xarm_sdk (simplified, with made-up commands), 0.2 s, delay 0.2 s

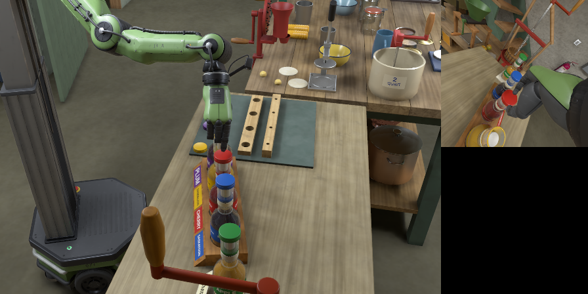R 477 -673 260, 0 0 -100, -17 -99 0, 18, tips 15 24 123, 16 69 124, 6 43 74, -10 40 66. Base. Camera 306 -1609 941, 14 79 -59, 98 -18 -1
arm.set_servo_cartesian([477.4, -673.4, 260.2, 180.0, -0.1, -9.6])
arm.set_gripper_position(155)
arm.move_thumb(15.4, 23.9, 123.2)
arm.move_index(15.6, 69.5, 124.5)
arm.move_middle(6.4, 43.5, 73.9)
arm.move_ring(-10.0, 40.0, 65.8)
base.move(0.0, 0.0, 0.0)

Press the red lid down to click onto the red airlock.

arm.set_servo_cartesian([479.5, -662.6, 257.5, 180.1, 0.0, -9.5])
arm.set_gripper_position(235)
arm.move_thumb(15.2, 18.2, 124.2)
arm.move_index(15.4, 75.6, 125.0)
arm.move_middle(6.4, 43.8, 73.8)
arm.move_ring(-10.0, 39.9, 65.7)
